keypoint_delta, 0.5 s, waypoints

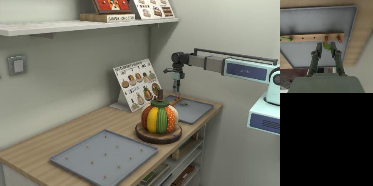R 261 563 1758, 1 100 0, 57 -1 82, 27. Base. Camera 661, 1 32 95, 100 -2 0

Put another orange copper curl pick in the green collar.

R499559502501499499501500499 B500500500
